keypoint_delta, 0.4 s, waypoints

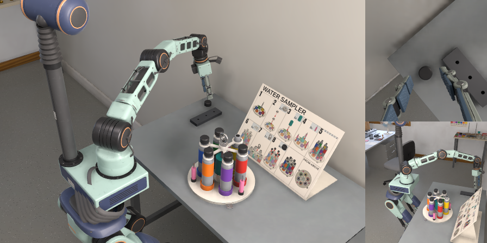R 120 1182 1850, 19 98 4, 23 -1 -97, 60. Base. Camera 1264, 0 59 81, 100 0 0

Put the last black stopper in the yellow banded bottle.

R498554502503498503504500504 B500500500
